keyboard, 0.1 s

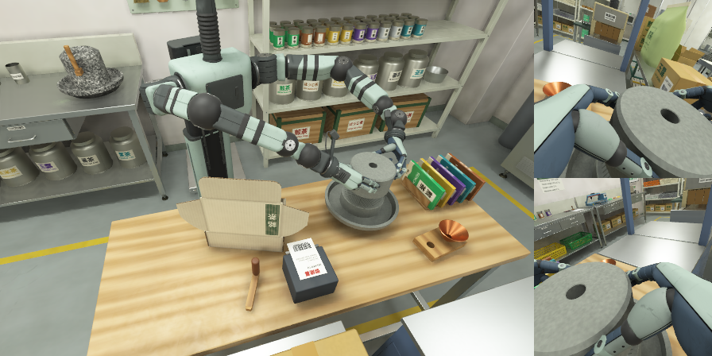R 294 555 596, 67 55 50, 56 6 -82, 81, tips 11 -19 100, 21 91 104, 5 90 105, -9 34 55. L 375 559 653, -75 42 -51, -58 -6 81, 81, tips 10 20 99, 20 -91 104, 5 -89 105, -8 -34 55. Base. Camera 747, 0 68 73, 100 0 0

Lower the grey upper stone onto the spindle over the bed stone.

R> d1 f5 L> f5 s1 thumb -1 -1 0
